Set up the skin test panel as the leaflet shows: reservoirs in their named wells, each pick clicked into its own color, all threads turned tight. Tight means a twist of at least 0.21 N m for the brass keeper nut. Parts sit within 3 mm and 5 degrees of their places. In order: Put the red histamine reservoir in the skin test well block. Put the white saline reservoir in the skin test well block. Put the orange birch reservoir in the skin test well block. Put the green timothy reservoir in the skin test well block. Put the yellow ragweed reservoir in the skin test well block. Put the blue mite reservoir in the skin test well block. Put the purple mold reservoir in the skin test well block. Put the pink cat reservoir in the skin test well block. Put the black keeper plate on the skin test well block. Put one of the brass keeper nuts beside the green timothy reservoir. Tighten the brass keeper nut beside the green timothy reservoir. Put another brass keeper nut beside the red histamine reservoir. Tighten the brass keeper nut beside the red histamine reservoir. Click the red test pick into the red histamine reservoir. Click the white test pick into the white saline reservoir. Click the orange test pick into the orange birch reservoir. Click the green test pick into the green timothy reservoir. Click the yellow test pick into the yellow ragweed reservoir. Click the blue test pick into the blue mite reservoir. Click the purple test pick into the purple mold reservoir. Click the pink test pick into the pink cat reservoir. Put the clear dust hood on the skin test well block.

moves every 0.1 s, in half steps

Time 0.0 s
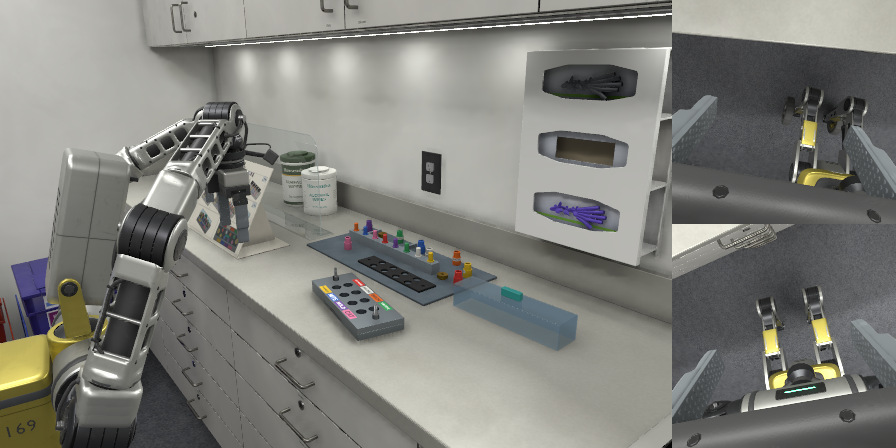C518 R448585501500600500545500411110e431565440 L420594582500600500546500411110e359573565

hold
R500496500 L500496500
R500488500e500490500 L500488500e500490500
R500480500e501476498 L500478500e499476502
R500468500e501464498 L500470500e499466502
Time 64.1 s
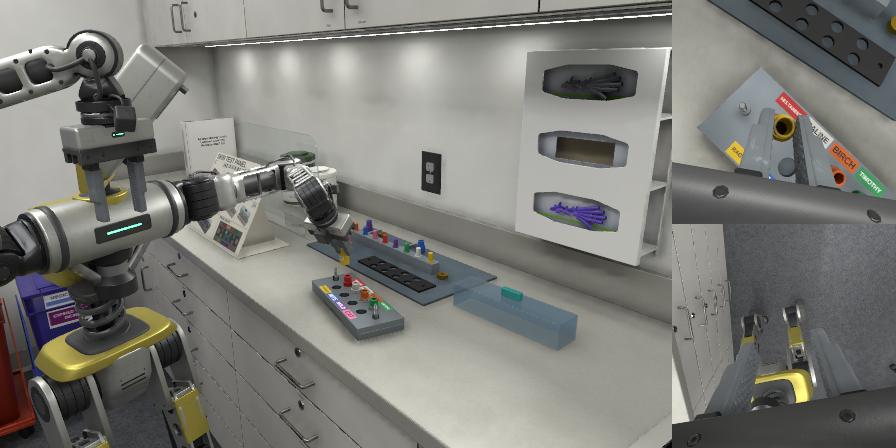C518 R422555437500600500437500422046e355523425 L501623570532582546582500443018e464582614

L482504496e505496497
L482502496500496502500e504498499
L480504496500496502500e502498498
L483524494e505500497
L487546495500498500500e505504497
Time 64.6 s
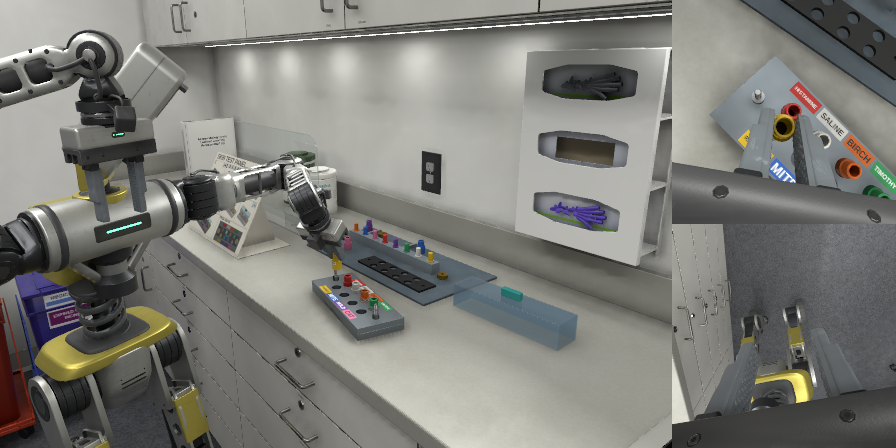C518 R422555437500600500437500422046e354522424 L496626569531583547583501445018e464581613

L492544498500498500500e502504498
L498530500e500502500
L500516500e500502500
Le502500498
Le500500500
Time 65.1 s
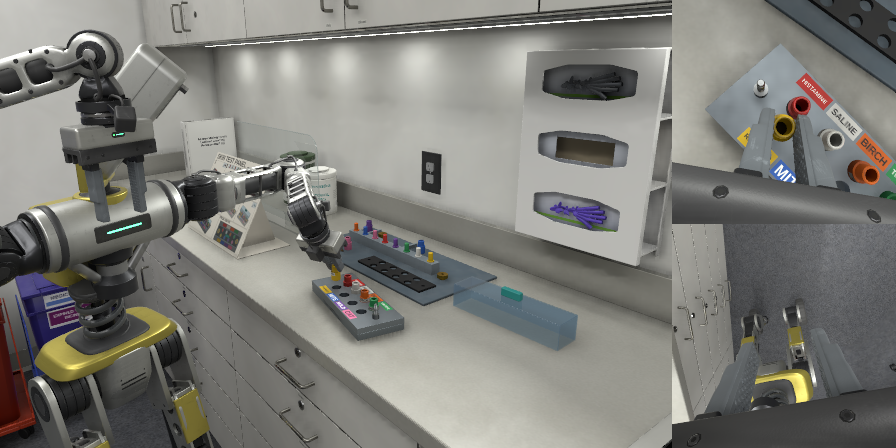C518 R422555437500600500437500422046e355522425 L495633568530583548584501446018e465582613

Le500500500
hold
hold
L500510500
L502520502
L502524502
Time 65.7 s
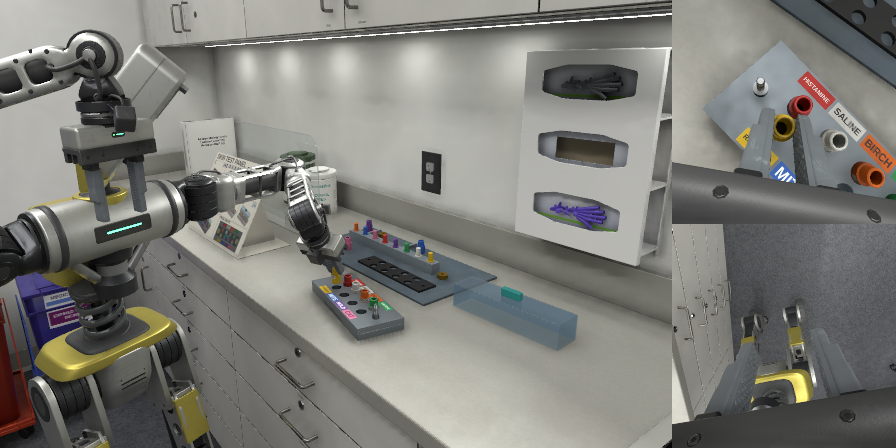C518 R422555437500600500437500422046e355522425 L496636569530583548584500446018e465582613

L500526502
L500524500
L502520500
L500518500
L500514500
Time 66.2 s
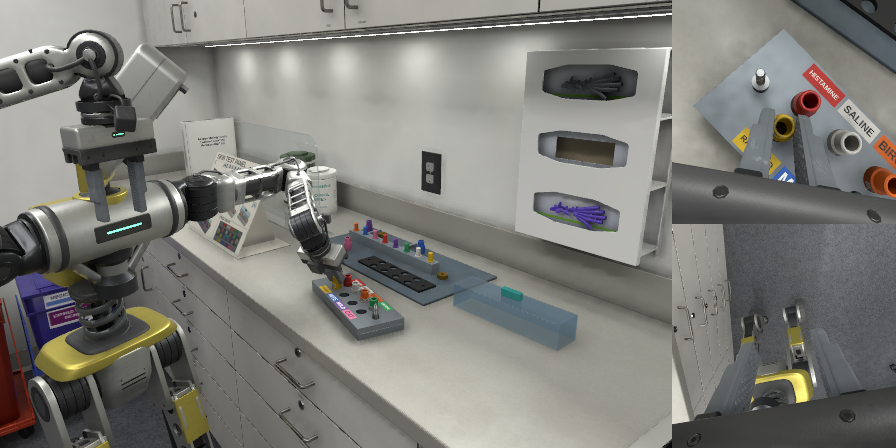C518 R422555437500600500437500422046e355522425 L496641569530583548584501446018e465582612

L500508500
hold
hold
L500502500500500500513
hold
hold
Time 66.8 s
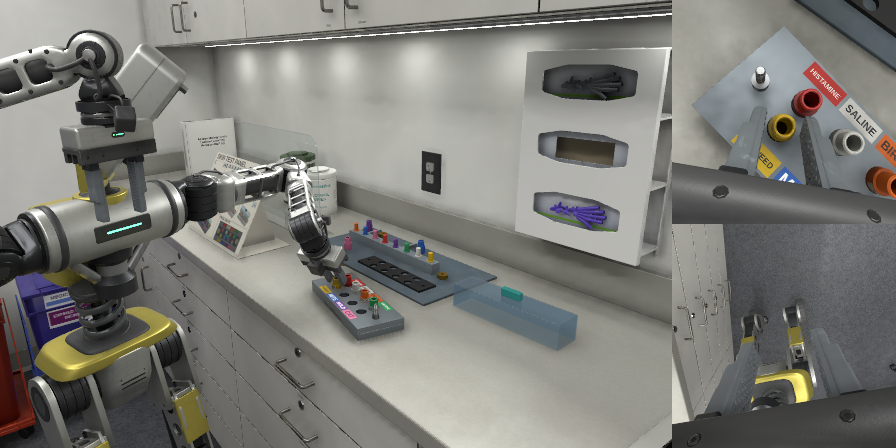C518 R422555437500600500437500422046e355522425 L496642569531582548584500446031e466582612

hold
hold
hold
L500488500
L500472500
L503448505
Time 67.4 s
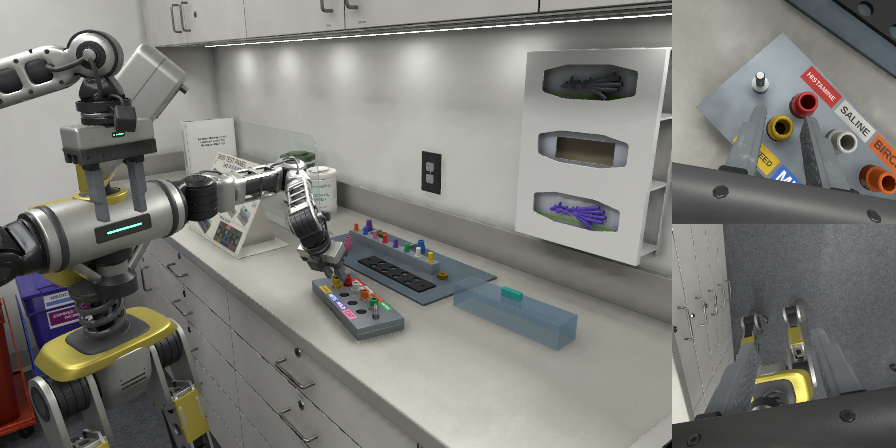C518 R422555437500600500437500422046e355522425 L496638569530583548584500446031e465582612

L511432515500504500500
L532446538500510502500
L555468564498516502500
L568486579498520502500
L570496581498522502515e441502536
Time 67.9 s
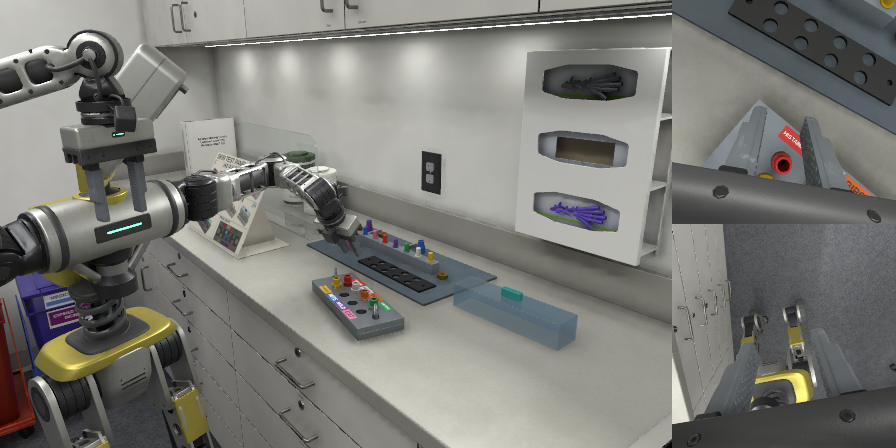C518 R422555437500600500437500422046e355522425 L508628583535584542576501435031e453581621

L570500581498522502500e451504526
L568502581498520500500e463504518
L568502581500520500500e471502512
L568500581500522502500e482502508
L570500579498522502500e493502503
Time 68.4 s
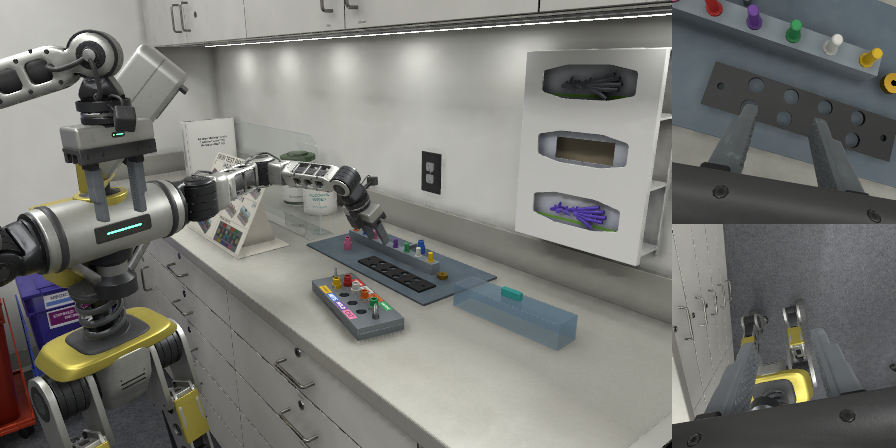C518 R422555437500600500437500422046e355523425 L525628603540585534563501423046e444581626

L570502581498520502500e502502498
L568502581498520502500e513502495
L568502579500522502500
L567502575500522502500
L562502569500520500500
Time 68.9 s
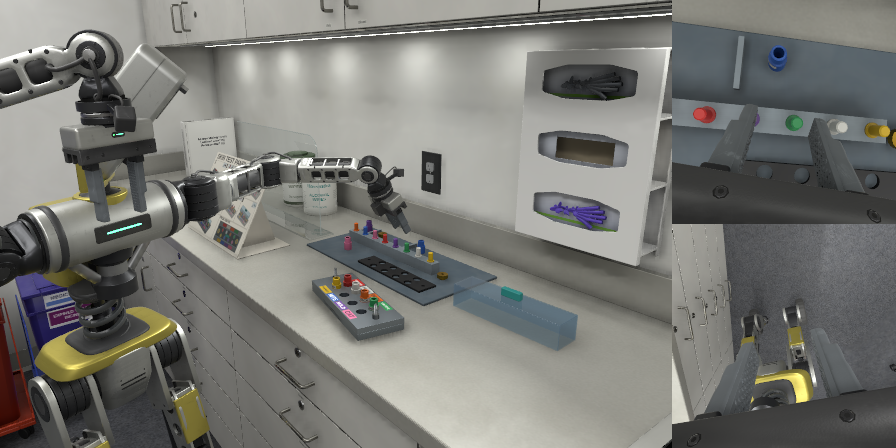C518 R422555437500600500437500422046e355522425 L545628627544587523545500411046e448582624

L552506559500516500500
L541512546500512500500
L525516526500506500500
L512516511500502500500
hold
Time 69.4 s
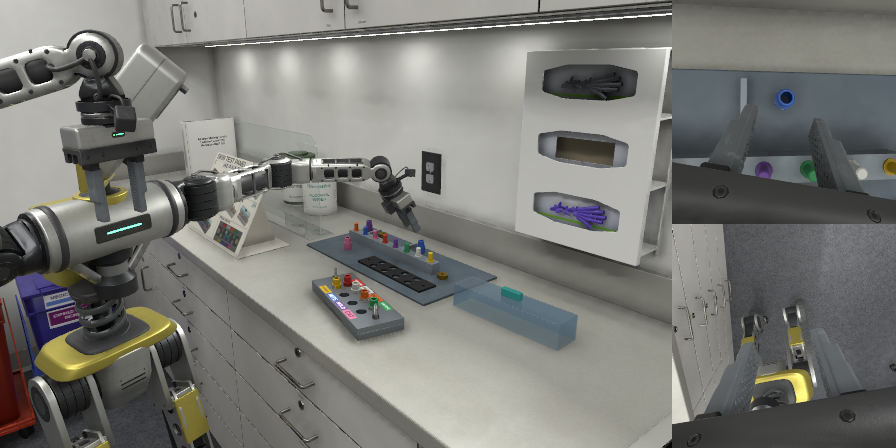C518 R422555437500600500437500422046e355522425 L552631636545587519539500408046e456582620

hold
hold
L506510499500500500486
L514522501
L521536505
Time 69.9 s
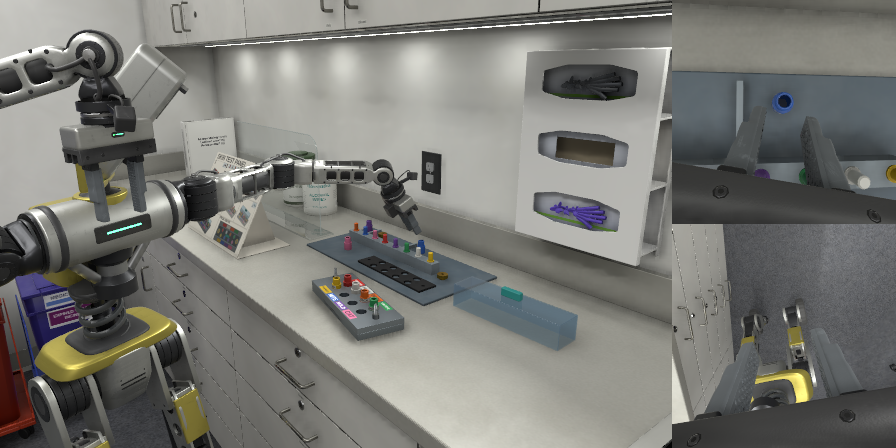C518 R422555437500600500437500422046e355522425 L555635637545587519539500408032e458582618

L525546508
L525542508
L519534506
L513524505
L507516504
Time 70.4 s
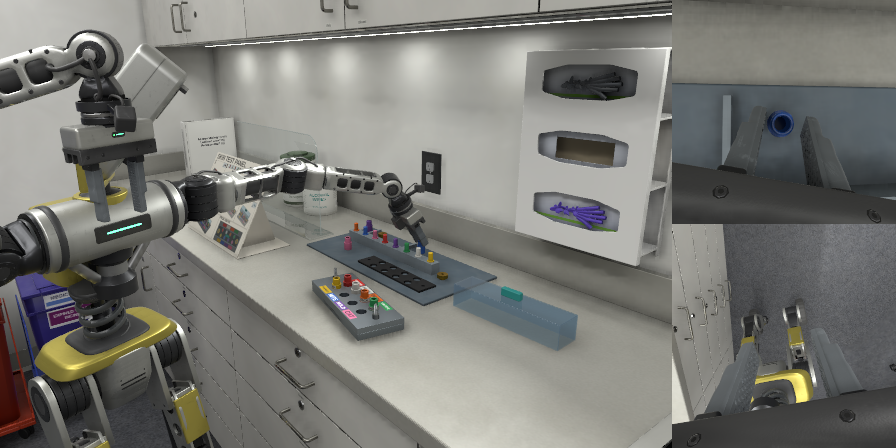C518 R422555437500600500437500422046e355522425 L560644638545587519539500408032e466582612

L503508503
hold
hold
L500500500500500500468
hold
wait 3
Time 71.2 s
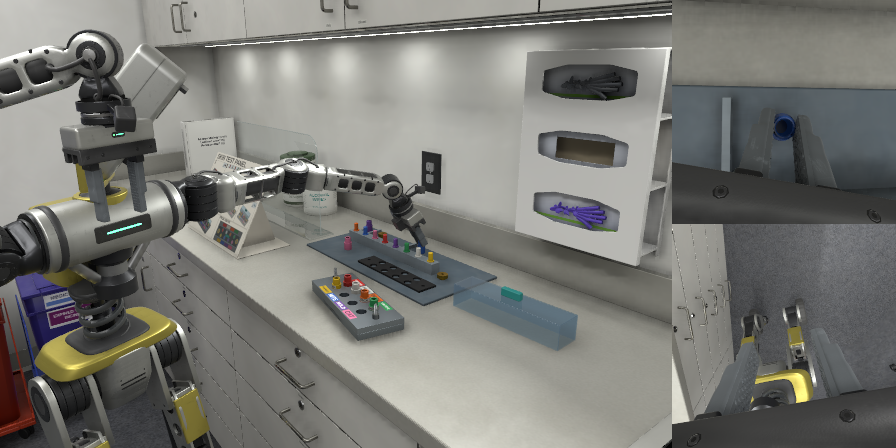C518 R422555437500600500437500422046e355522425 L560645639545587519539500408018e466583611

hold
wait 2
L500488500
L500470500
L500444500
L499424496
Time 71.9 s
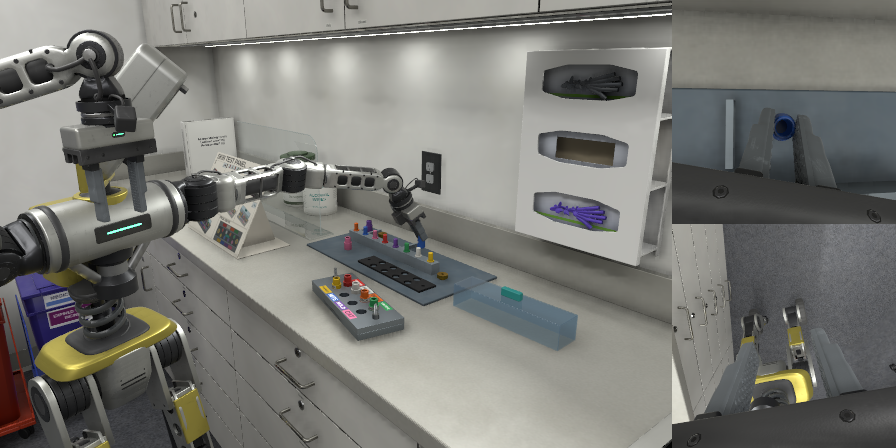C518 R422555437500600500437500422046e355522425 L560638638545587519538500408018e465582612

L487418483500498500500
L473424463500496500500
L458450443500492500500
Re498500500 L445480424500488500500e454512533
L437498414500488500500
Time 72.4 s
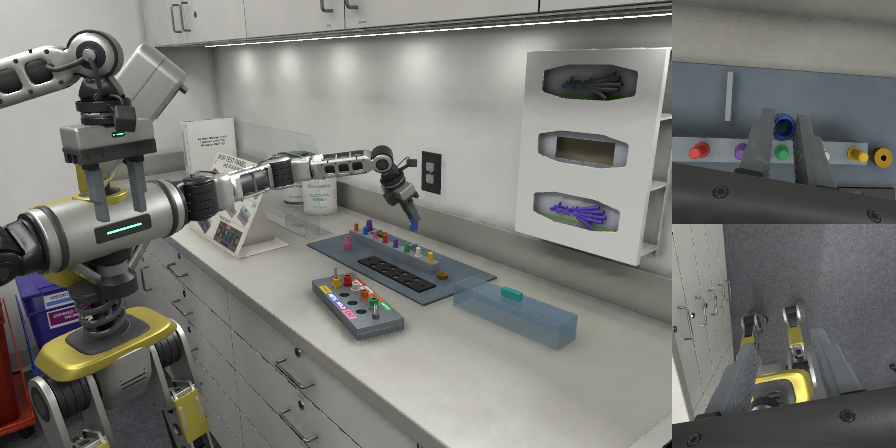C518 R422555437500600500437500422046e355522425 L551622627544587522544500410018e455582620

L436502412500488502500
L434504411500488502500
L434504409498488502500
L434504409498488502500
L434504409499488504500e502502498
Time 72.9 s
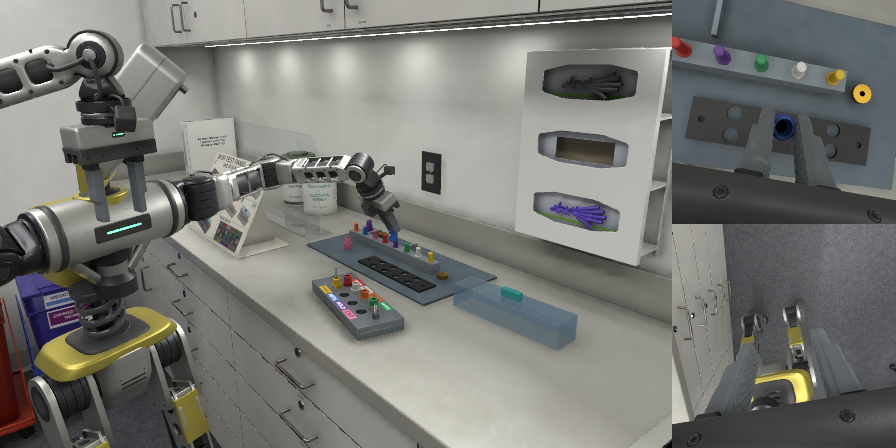C518 R422555437500600500437500422046e355522425 L534622603542587527554500416018e448583624

L434504409499486504500e514502493
L436504410500486502500e521500488
L434504409500488502500e528498486
L434504409498488502500
L434506409500488502500
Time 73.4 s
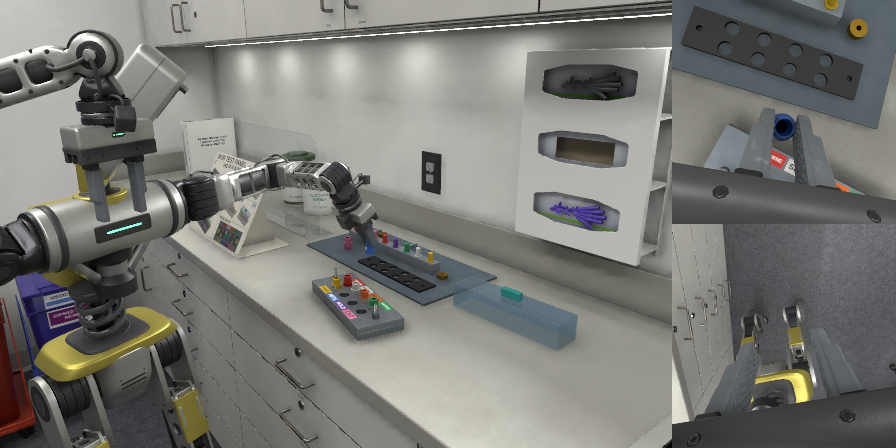C518 R422555437500600500437500422046e355522425 L518622581539587531563500422018e454582620

L434506409500488502500
L436510412499488504500
L440518421499490504500
L459538446500492502500
L481552475
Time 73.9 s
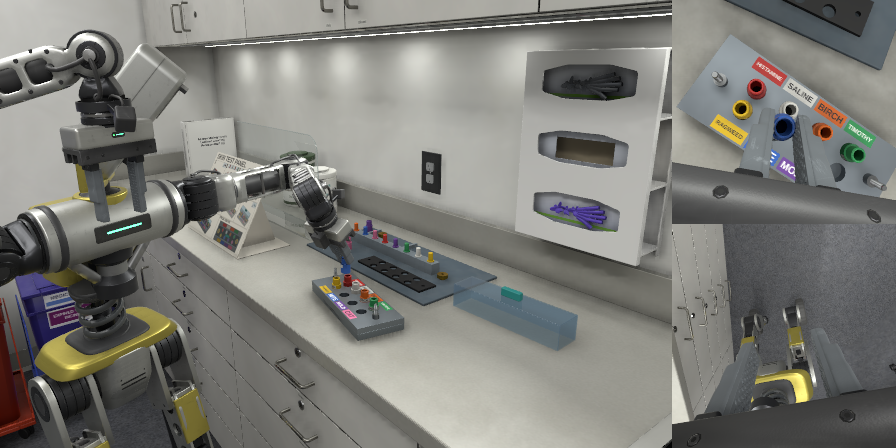C518 R422555437500600500437500422046e355522425 L502624559535587535570500429018e469581609

L494546492
L497530497
L498514498
L500506500
hold
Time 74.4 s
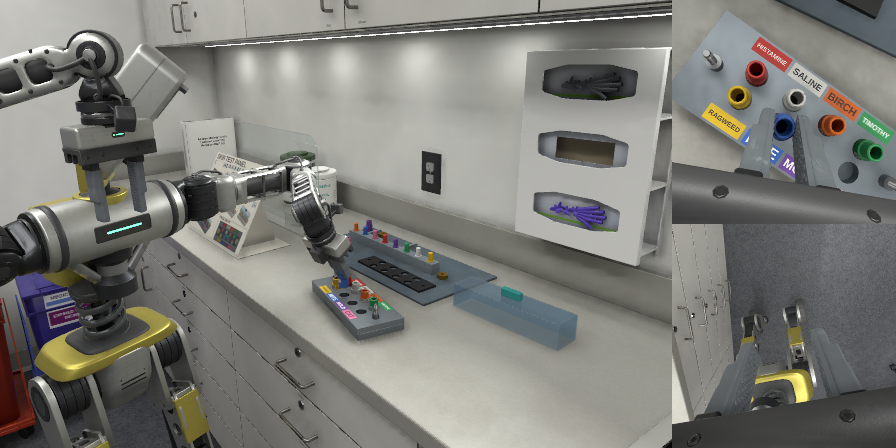C518 R422555437500600500437500422046e355522425 L500633557534587535571500430018e469581608

hold
L500508500
L500518500
L500524502
L500526502
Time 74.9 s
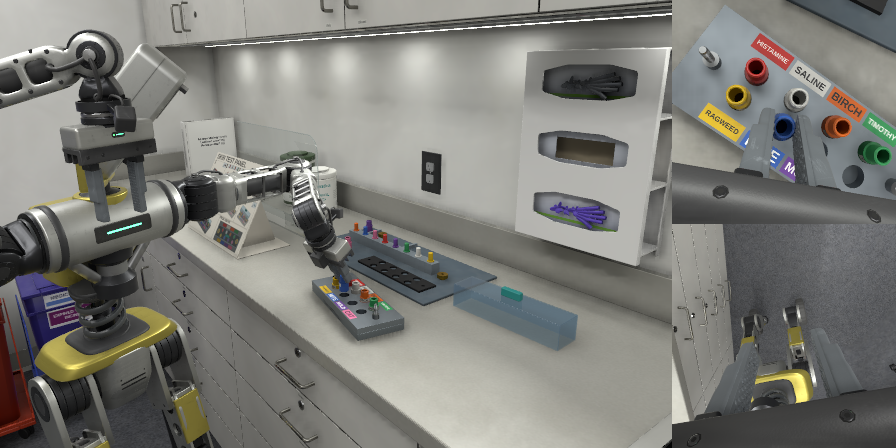C518 R422555437500600500437500422046e355522425 L500636557534587535571500430018e469582608

L500524500
L500520498
L500518500
L500514500
L500508500
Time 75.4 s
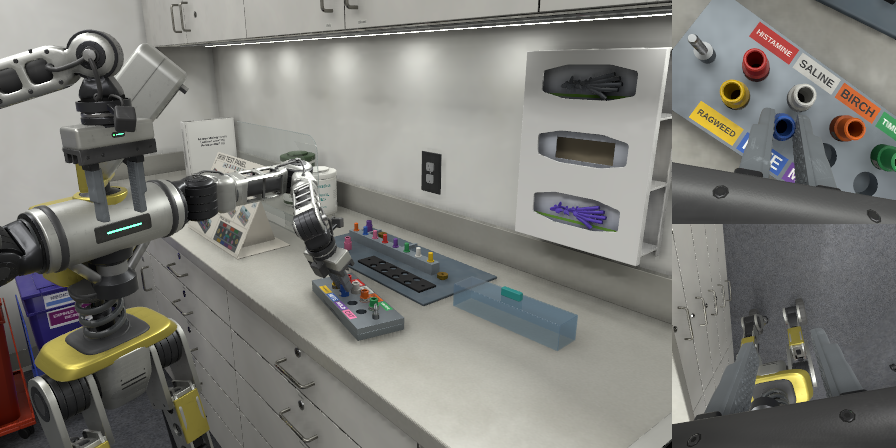C518 R422555437500600500437500422046e355522425 L501642557534587535571500430018e470583608

hold
hold
L500502500500500500514
hold
L500500500
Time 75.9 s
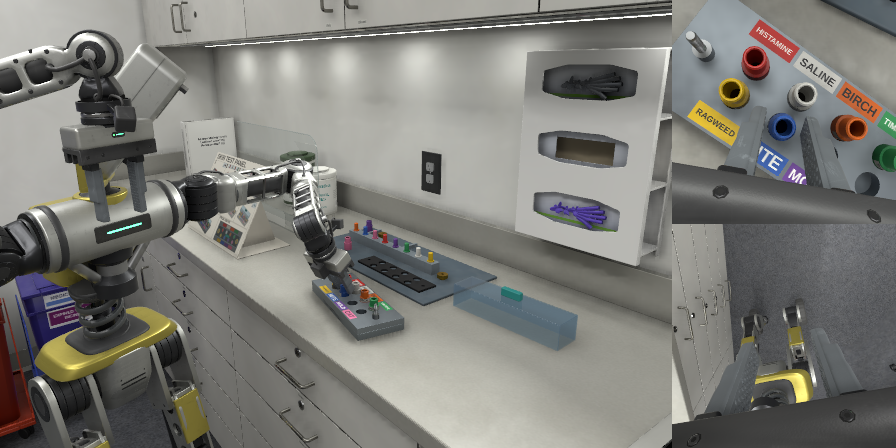C518 R422555437500600500437500422046e355522425 L500642557534587535571500430032e470583608

hold
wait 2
L500486500
L500470500
L503446507
L506430520
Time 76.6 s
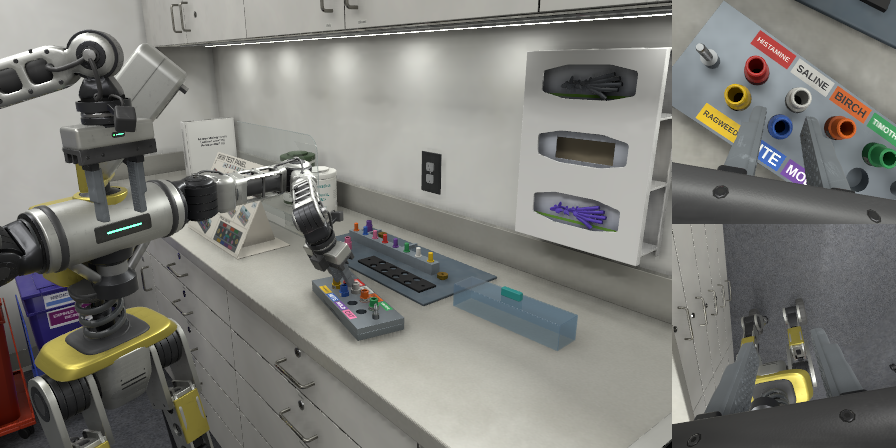C518 R422555437500600500437500422046e355522425 L501636557534587535571500430032e469582609

L512444554
L519472588502498498515e429502558
Re502502502 L519492607e412510562
L516498612e406510554
L514500612502500498500e408508545
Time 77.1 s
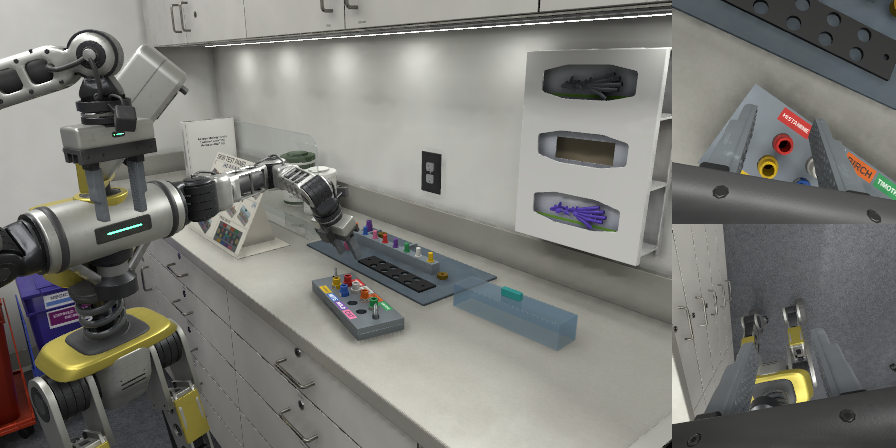C518 R422555437500600500437500422046e355522425 L505628580534587536572500430047e450583623

L512500611e412508535
L510500609503498497500e420508525
L512498609
L512498611
L512500611502500498500
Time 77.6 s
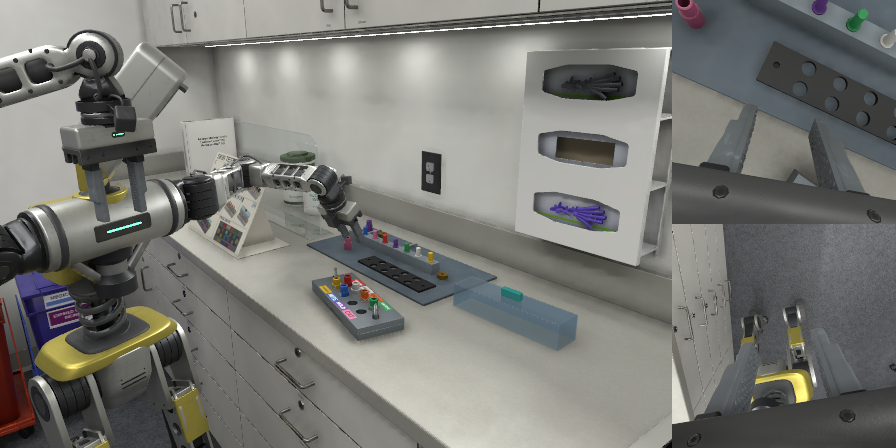C518 R422555437500600500437500422046e354522425 L508628608535586537572500431047e428584630

L512500609
L512500609502498498500e469506503
L512498609503498497500e477510501
L512498609e485504501
L510500611502500498500e494498501
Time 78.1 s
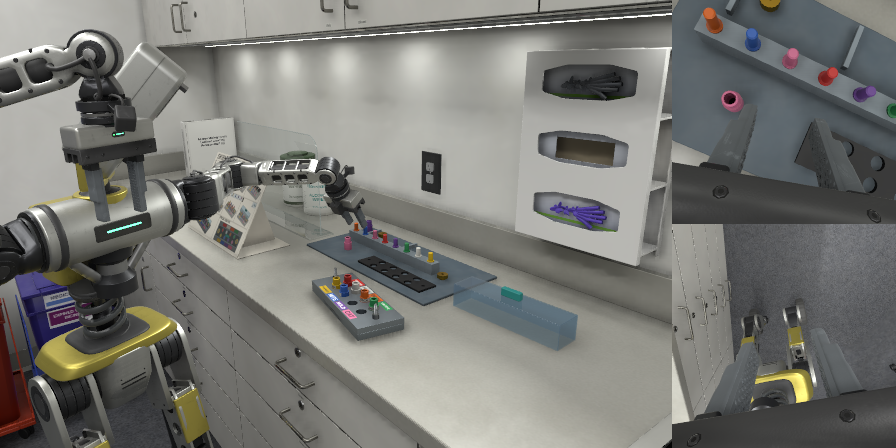C518 R422555437500600500437500422046e354522425 L511628641537585539573500432047e420585631

L512500609502498498500e506504499
L514498610502498498500
L513500607502500498500
L511500605503500497500
L514500600
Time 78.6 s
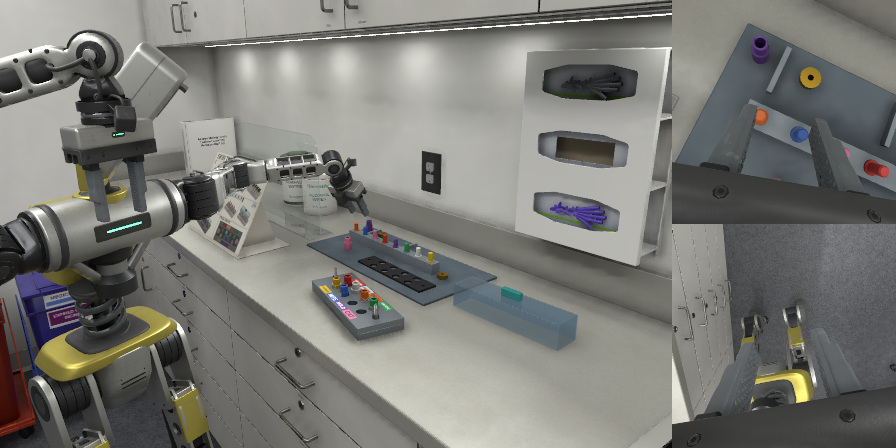C518 R422555437500600500437500422046e354522425 L514628669537584540573500432047e424585630

L512504585502498498500
L510510564
L508516537
L505518513
hold
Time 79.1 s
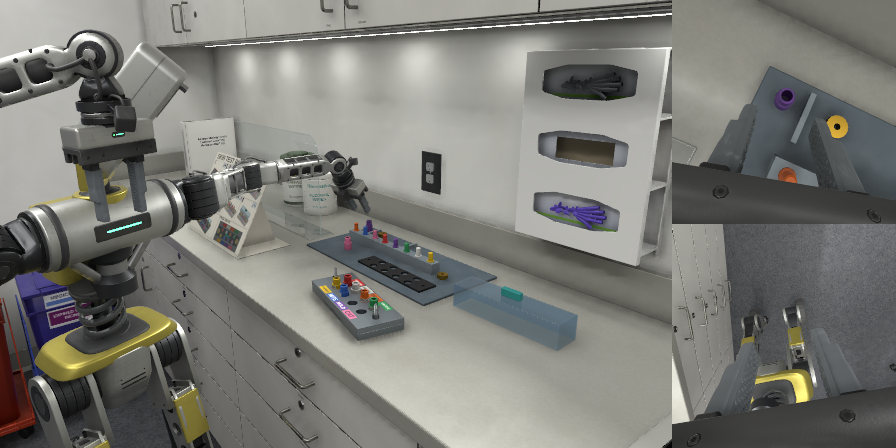C518 R422555437500600500437500422046e354522425 L516631687537583542574500433047e432586629

L502502498
hold
hold
L507510504500500500486
L514520509
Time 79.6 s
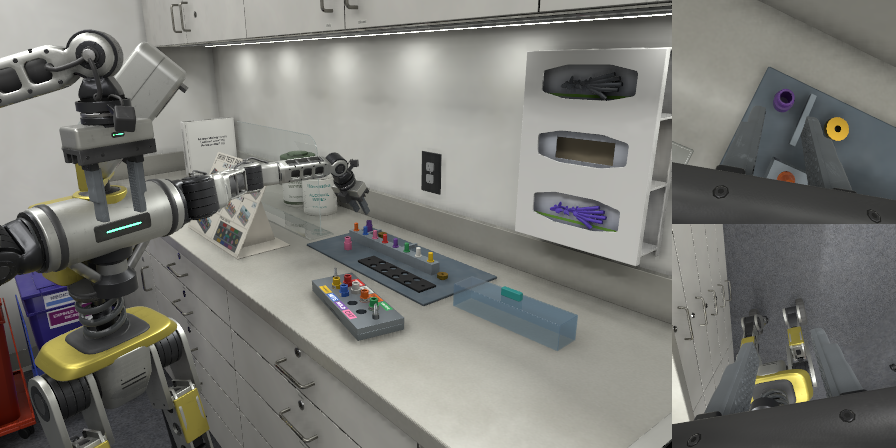C518 R422555437500600500437500422046e354522425 L517632687538583542574500433033e433586629

L521536517
L524546522
L522542521
L516534518
L511526513
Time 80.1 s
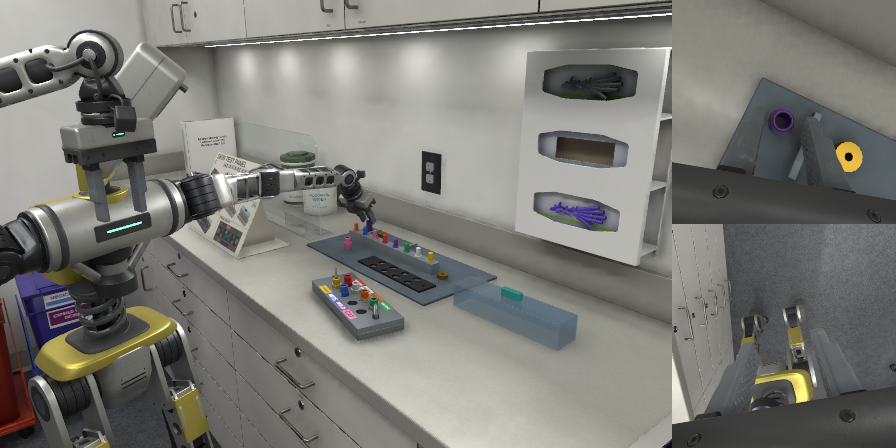C518 R422555437500600500437500422046e354522425 L523643693538583542574500433033e446589624

L508516508
hold
hold
hold
L498502502500500500468
hold
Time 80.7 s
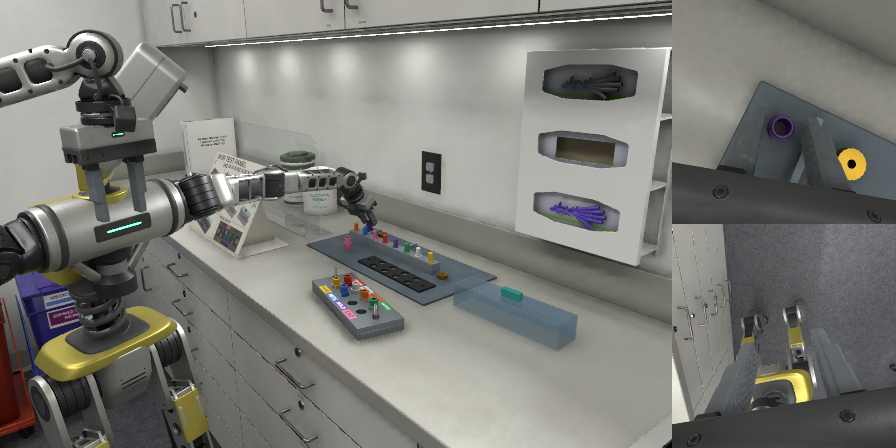C518 R422555437500600500437500422046e354522425 L523644693538583542574500433027e449590622

L500500500
hold
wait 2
L500488500
L500470500
L500442500
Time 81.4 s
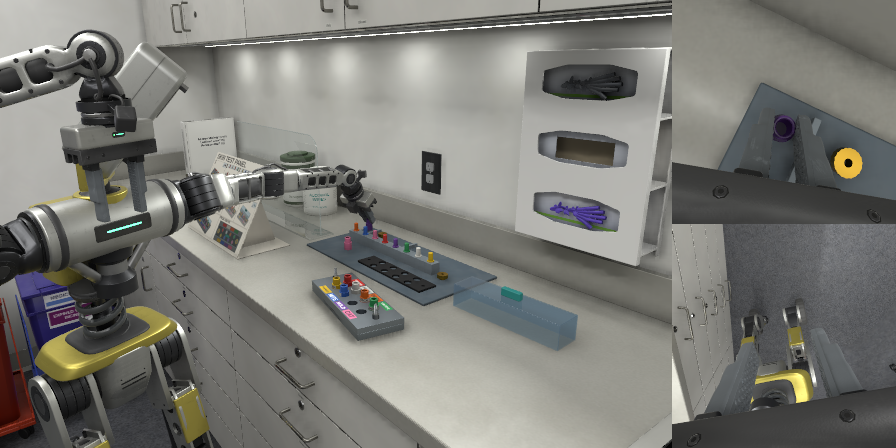C518 R422555437500600500437500422046e354522425 L523641693538583542574500433018e449589623

L502420498
L514414483
L524422465500502498500
L525452436502506498500
L518484412502508500500
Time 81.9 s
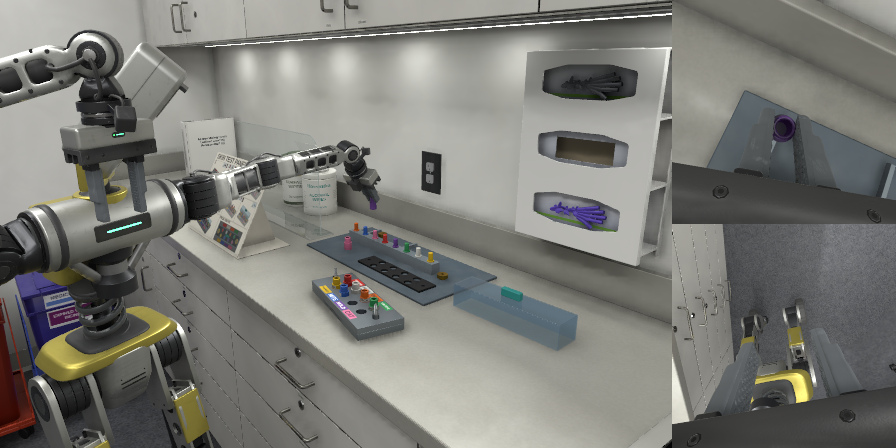C518 R422555437500600500437500422046e354522425 L527622685539582541572500431018e444583625

L503500398500506500500e449512519
L488502391498506500500e443508518
L480502389498508500500e445504514
L480502389498508502500e457502509
L482504389498508502500e470502506
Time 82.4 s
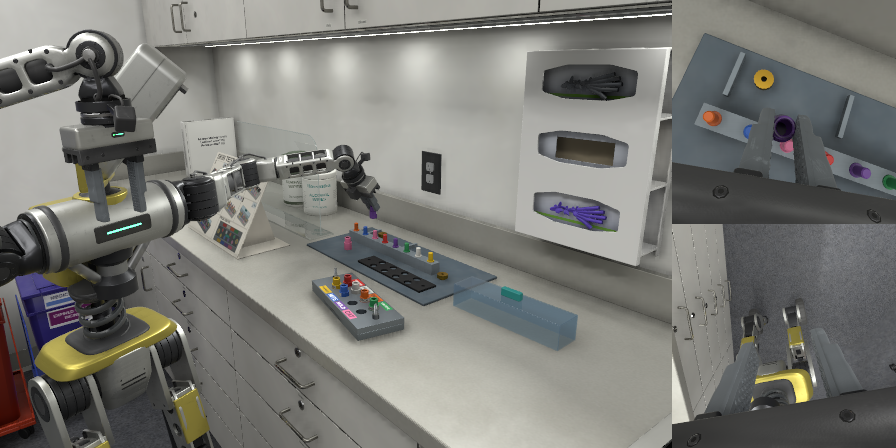C518 R422555437500600500437500422046e355522425 L525622656542582539568501426018e430584630

L482504389498508502500e479502503
L481504387498508502500
L480502389498506500500
L480502389500506500500
L483502387500508502500
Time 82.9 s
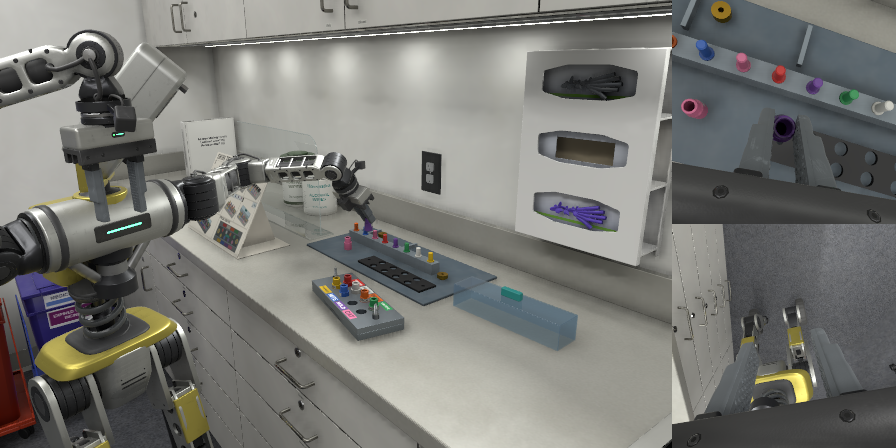C518 R422555437500600500437500422046e354522425 L519622627544582536563500422018e427583630

L483504387498508502500e528502494
L480504389498506502500e530506494
L480502389498508502500e541502491
L482500389500508500500e550496489
L482502389500506500500
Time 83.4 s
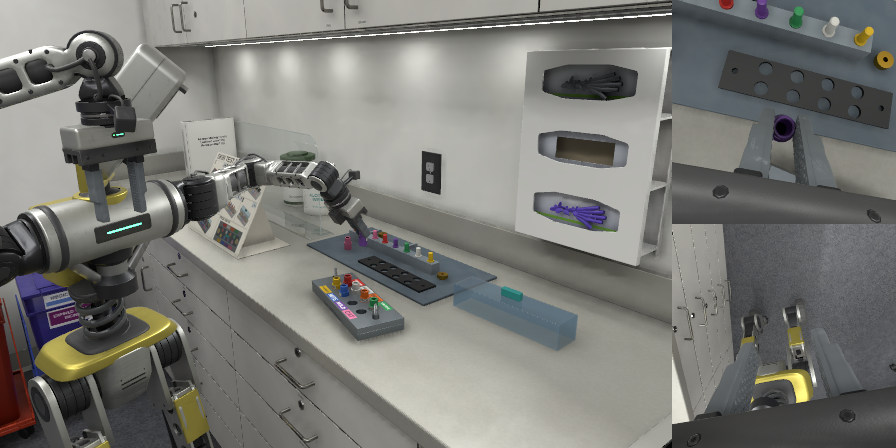C518 R422555437500600500437500422046e355523425 L515622599546582533558500418018e437583628

L482500389500506502500
L482500391500508502500
L482502391500508500500
L482502391500508500500
L482500391500508500500
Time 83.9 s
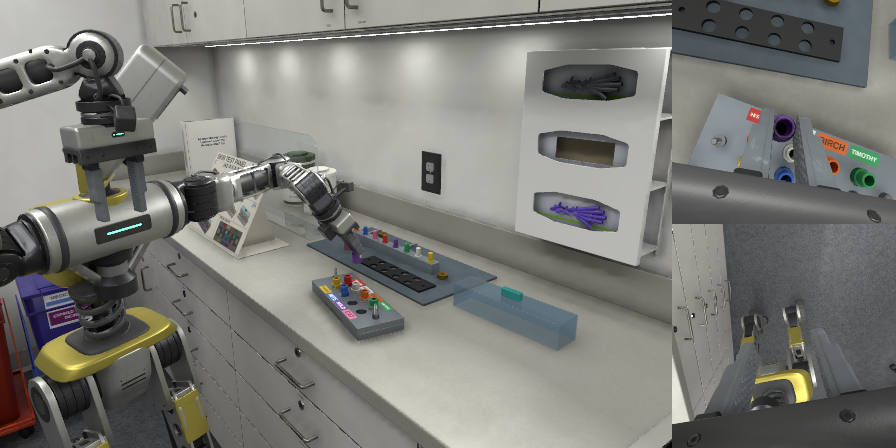C518 R422555437500600500437500422046e355523425 L509622566548582530552501414018e459581618

L483506396498506500500
L483516402498506502500
L488534434e551500448
L494550470500502500500e524502475
L499544494e506504493
